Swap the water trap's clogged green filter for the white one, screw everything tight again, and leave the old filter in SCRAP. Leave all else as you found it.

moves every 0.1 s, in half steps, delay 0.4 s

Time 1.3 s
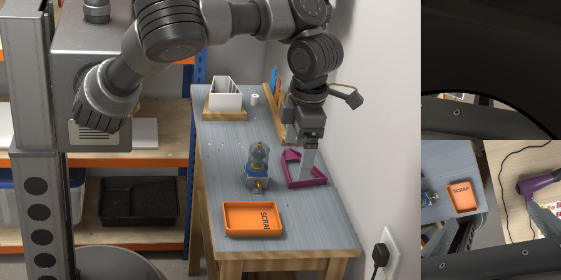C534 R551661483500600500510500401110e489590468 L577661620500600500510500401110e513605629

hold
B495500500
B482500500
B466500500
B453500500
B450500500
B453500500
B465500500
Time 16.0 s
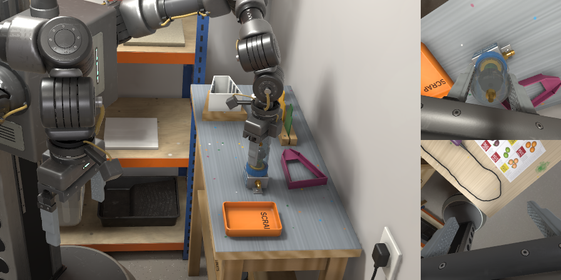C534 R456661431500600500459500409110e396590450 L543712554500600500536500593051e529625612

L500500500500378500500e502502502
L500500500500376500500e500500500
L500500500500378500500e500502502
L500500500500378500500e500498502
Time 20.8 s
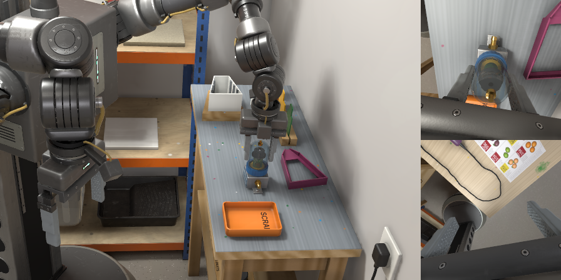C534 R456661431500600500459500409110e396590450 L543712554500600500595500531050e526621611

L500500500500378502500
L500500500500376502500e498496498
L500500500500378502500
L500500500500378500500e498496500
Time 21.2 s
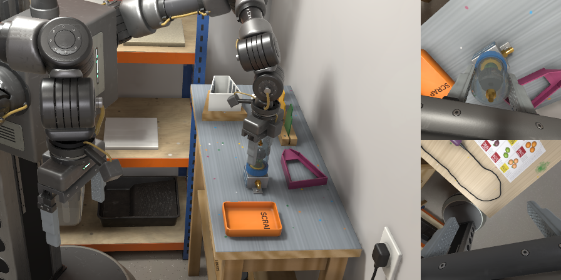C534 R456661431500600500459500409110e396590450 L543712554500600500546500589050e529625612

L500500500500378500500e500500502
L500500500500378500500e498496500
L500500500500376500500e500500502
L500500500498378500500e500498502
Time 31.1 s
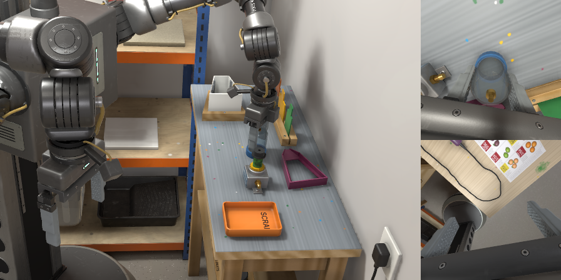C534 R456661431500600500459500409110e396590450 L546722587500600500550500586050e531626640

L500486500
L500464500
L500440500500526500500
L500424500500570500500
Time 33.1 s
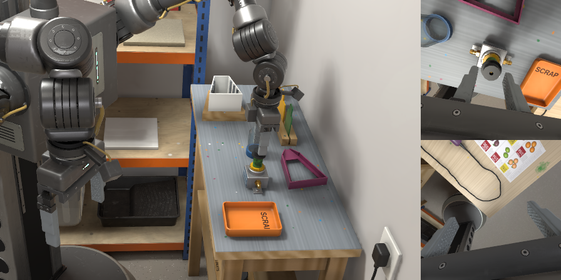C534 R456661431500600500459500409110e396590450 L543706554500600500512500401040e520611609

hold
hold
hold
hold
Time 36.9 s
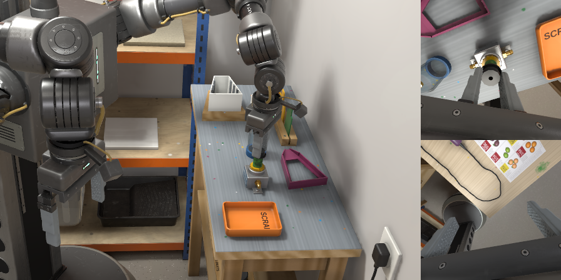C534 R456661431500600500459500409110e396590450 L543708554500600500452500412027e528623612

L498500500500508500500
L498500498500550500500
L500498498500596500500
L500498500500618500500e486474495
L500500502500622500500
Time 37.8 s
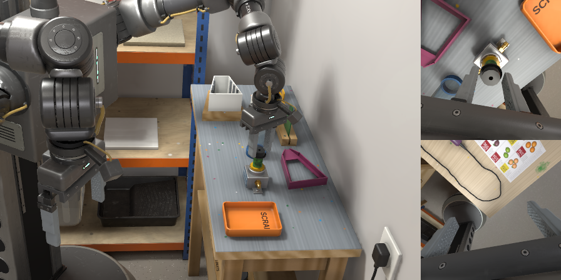C534 R456661431500600500459500409110e396590450 L543708554500600500408500462038e526619611

L500498500500622500500e492490497
L500500500500622500500e498500500
L500500500500624500500
L500500500500622500500e502500502
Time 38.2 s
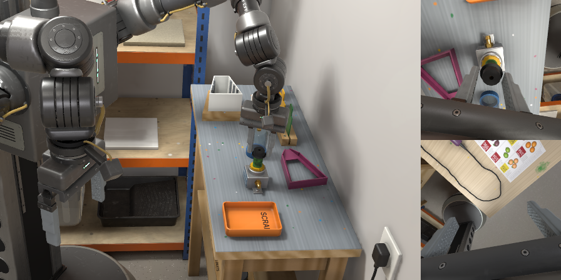C534 R456661431500600500459500409110e396590450 L543708554500600500412500547038e523614610

L500498500500622500500
L500500502500622500500e504504504
L500500500498624500500e502504504
L500500500498624500500e502502504
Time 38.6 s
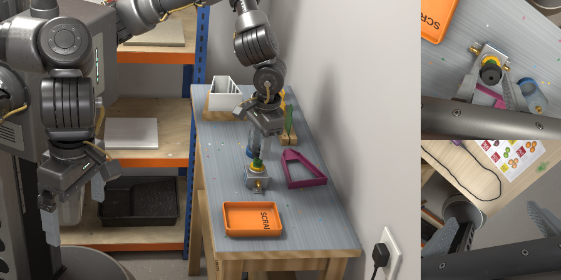C534 R456661431500600500459500409110e396590450 L543708554500600500481500598038e523614609

L502498500500624500500e500500502
L500498500500624498500
L498500500500622500500e502502500
L500500500500622500500
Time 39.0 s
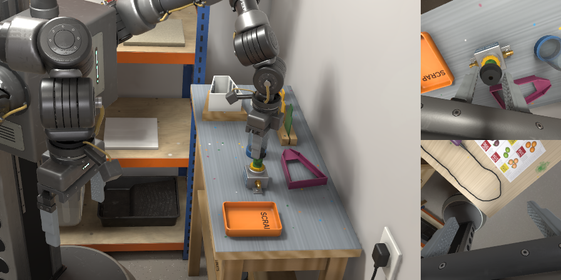C534 R456661431500600500459500409110e396590450 L543708554500600500563500577038e523614610

L502502502500624500500e502502500
L500500500500624500500e498498500
L498500500500622500500e500502500
L500498500500614500478
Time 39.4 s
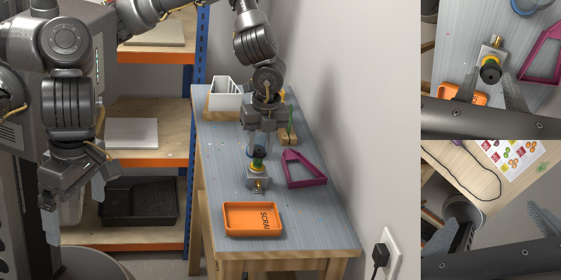C534 R456661431500600500459500409110e396590450 L543707554500600500600500500038e523614610

L500500502500574500500
L500500500500528500500
hold
L500500500500492500500
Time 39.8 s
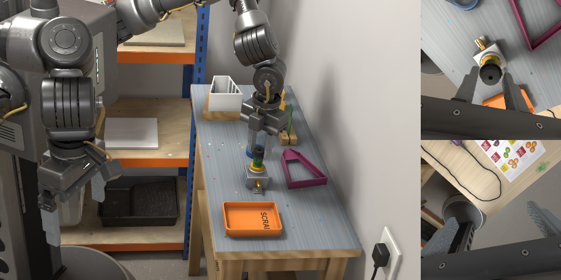C534 R456661431500600500459500409110e396590450 L543708554500600500563500422038e522613609

L500500500500450500500
L500500500500406500500
L500500500500384500500
L500500500500378500500
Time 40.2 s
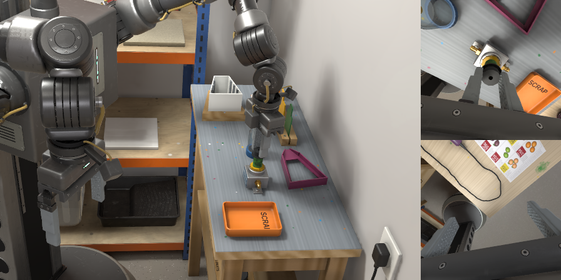C534 R456661431500600500459500409110e396590450 L543707554500600500545500411026e522613609

L500500500500376500500
L500500498498376500500
L500500498498378500500
L500500500500378500500e504506502
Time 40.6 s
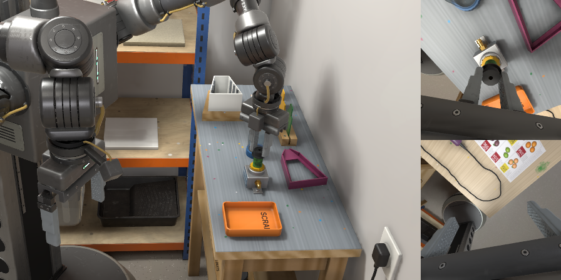C534 R456661431500600500459500409110e396590450 L543707554500600500590500457026e525617611

L500500500500378500500e500500500
L500500500500376500500e498496500
L500500500500378500500e500502500
L500500500500378500500e498496500
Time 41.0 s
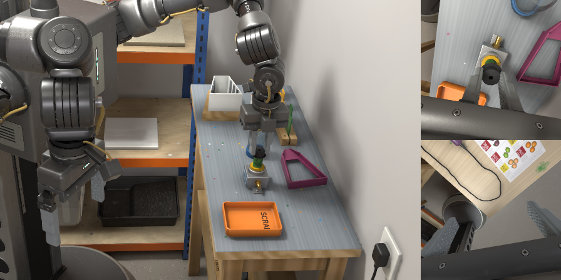C534 R456661431500600500459500409110e396590450 L543707554500600500590500543025e527621612

L500500500500378500500
L500500500500378500500e500498500
L500500500500378500500e498496500
L500500500500378500500e496494500
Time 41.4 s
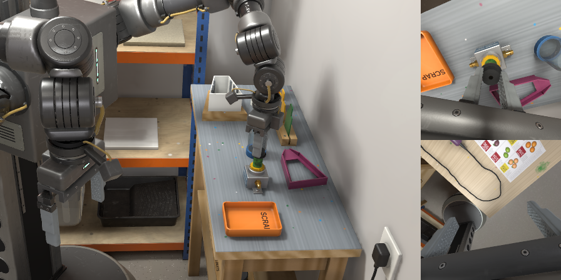C534 R456661431500600500459500409110e396590450 L543707554500600500524500597025e527621612

L500500500500378500500e500502502
L500500500500378500500e500498502
L500500500500378500500e502502502
L500500500498378500500e500498502
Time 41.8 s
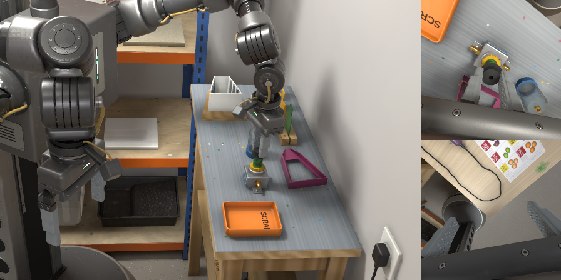C534 R456661431500600500459500409110e396590450 L543707554500600500440500580025e527621612

L500500500498376500500e502502502
L500500500500376500500e500498502
L500500500500378500500
L500500500500386500500e506512503
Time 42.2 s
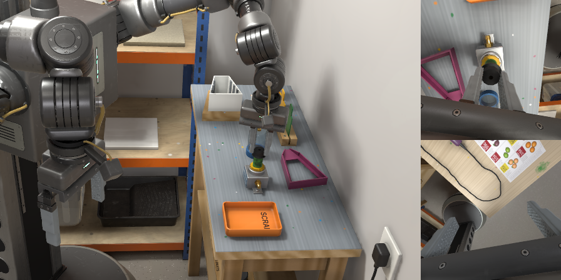C534 R456661431500600500459500409110e396590450 L543707554500600500400500504025e527621612

L500500500500426500500
L500500500500470500500
hold
hold
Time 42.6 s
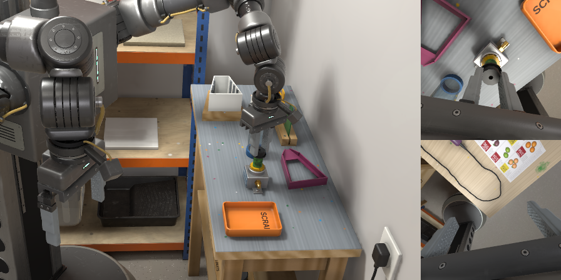C534 R456661431500600500459500409110e396590450 L543707554500600500433500426025e528622612

L500500500500500500513
hold
hold
hold
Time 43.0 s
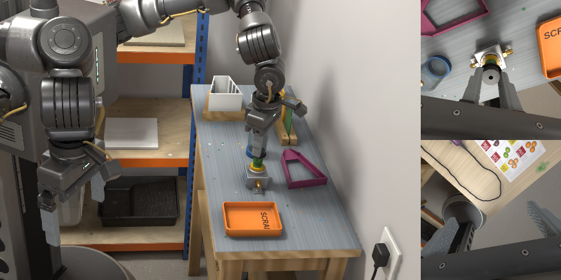C534 R456661431500600500459500409110e396590450 L543707554500600500452500412025e528623612

L500500500500510500500
L500500500500550500500
L500500500500594500500
L500500502500616500500e488476497
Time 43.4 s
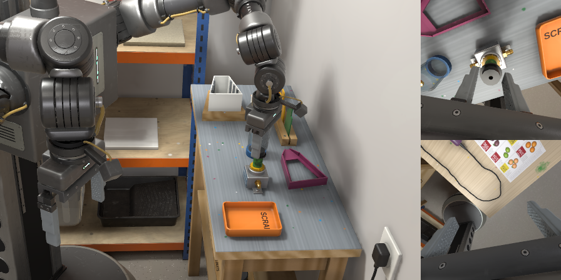C534 R456661431500600500459500409110e396590450 L543707554500600500452500412038e528623612

L500500500500620500500
L500498500500622500500
L500498500500624500500e485476494
L500500500498622500500
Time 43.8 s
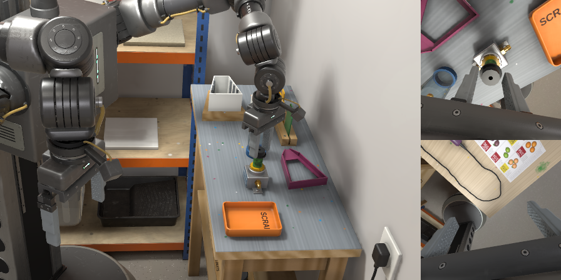C534 R456661431500600500459500409110e396590450 L543708554500600500418500442038e526620611

L500500500500622500500
L500500502500622500500e494490497
L500498502500622500500e502500502
L500500500500622500500
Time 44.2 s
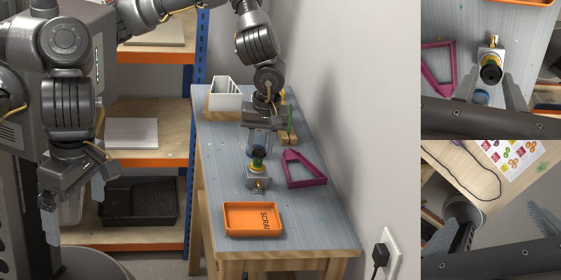C534 R456661431500600500459500409110e396590450 L543707554500600500404500527038e524615610

L500500500500624500500e500500500
L500500500498622500500
L500500500498620500500e500500502
L500498500500622498500e500500500
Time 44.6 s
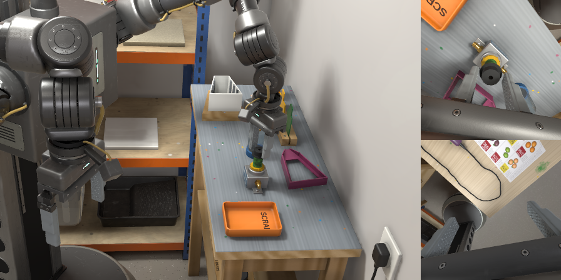C534 R456661431500600500459500409110e396590450 L543707554500600500459500591038e523614610

L500500500500622498500e500500500
L500500500500622500500e502502500
L500500500500622500500
L500500500500622500500e502502500
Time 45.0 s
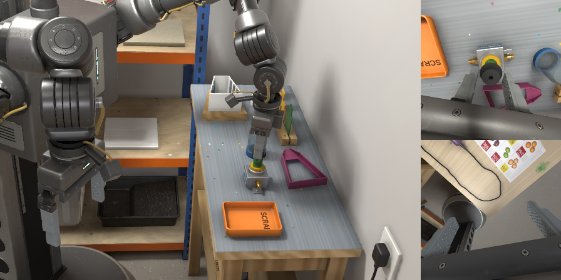C534 R456661431500600500459500409110e396590450 L543707554500600500545500589038e523614610

L500500502500624500500
L500500502500624500500e502504502
L500498500500622500500e502504502
L500500500500622500500
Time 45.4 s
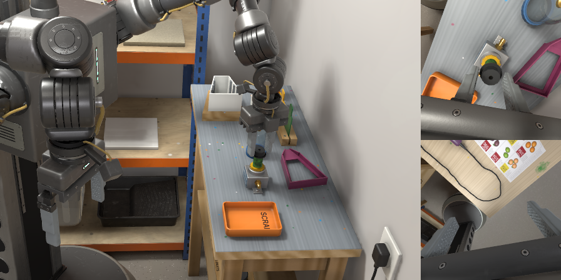C534 R456661431500600500459500409110e396590450 L543707554500600500598500522038e522613610

L500500500500614500477
L500500500500572500500e494492495
L498500500500528500500
L500500500
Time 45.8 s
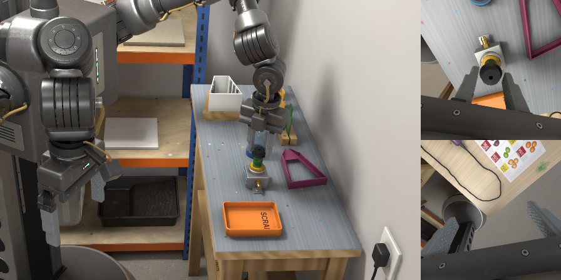C534 R456661431500600500459500409110e396590450 L543707554500600500578500437038e522613610

L500500500500492500500
L500500500500450500500
L500500500500404500500
L500500500500382500500
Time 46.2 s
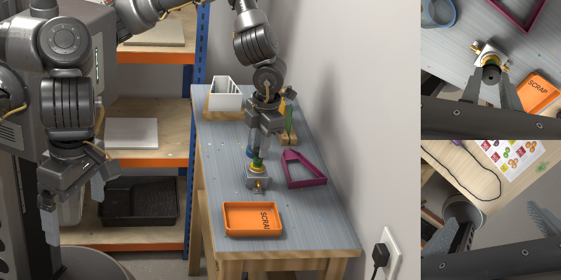C534 R456661431500600500459500409110e396590450 L543707554500600500544500410026e522612609

L500500500500378500500
L500500500500376500500
L500500500500378500500
L500500500500378500500
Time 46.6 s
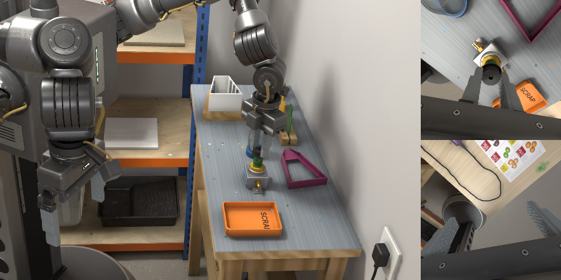C534 R456661431500600500459500409110e396590450 L543707554500600500579500439026e524616610

L500500500500378500500e504506502
L500500500500378500500
L500500500500378500500e498496502
L500500500500378500500
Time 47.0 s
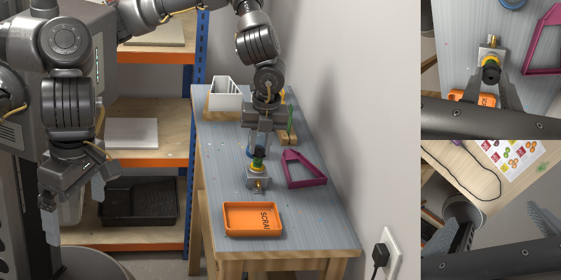C534 R456661431500600500459500409110e396590450 L543707554500600500597500522026e527621612

L500500500500378500500e498496502
L500500500500378500500
L500500500500376500500e496492500
L500500500500376500500
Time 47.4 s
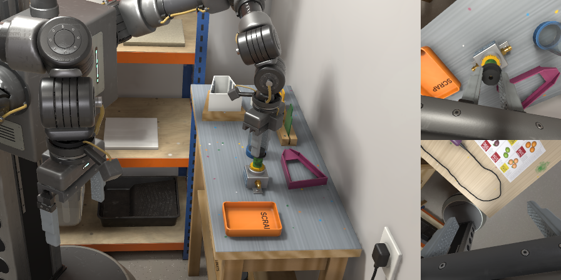C534 R456661431500600500459500409110e396590450 L543707554500600500544500590026e527621612

L500500500500380500500e498496498
L500500500500378500500
L500500500500378500500e498496498
L500500500500376500500
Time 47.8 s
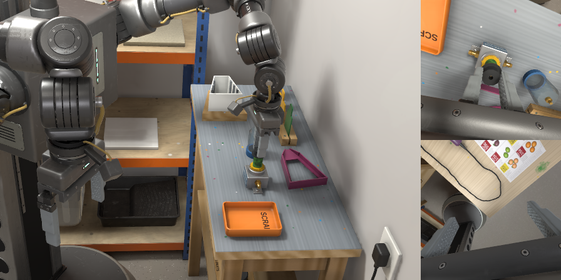C534 R456661431500600500459500409110e396590450 L543707554500600500459500591026e527621612

L500500500500376500500e498498498
L500500500500378500500e500500500
L500500500500376500500e496494500
L500500500500376502500
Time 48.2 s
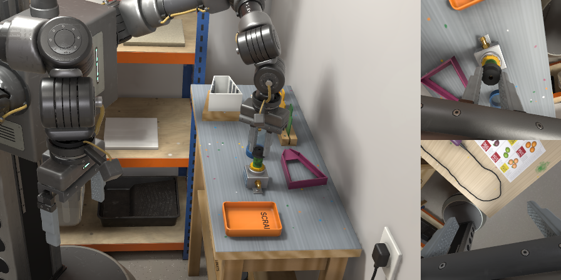C534 R456661431500600500459500409110e396590450 L543707554500600500403500526026e527621612

L500500500500386500500e506512503
L500500500500426500500
hold
hold
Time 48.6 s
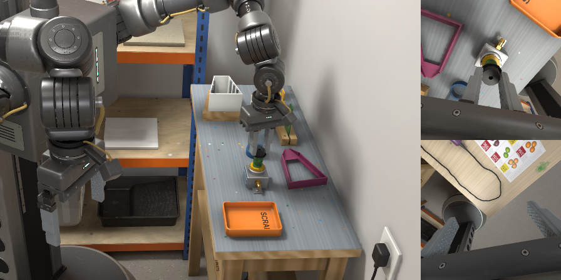C534 R456661431500600500459500409110e396590450 L543707554500600500419500441026e527621612

L500500500500500500500
L500500500500500500512
hold
hold
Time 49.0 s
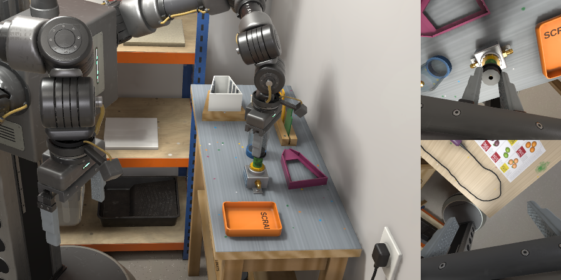C534 R456661431500600500459500409110e396590450 L543707554500600500452500413026e528623612

hold
L500500500500508500500
L500500500500548500500
L500498500500594500500e490480499
L500498502500618500500
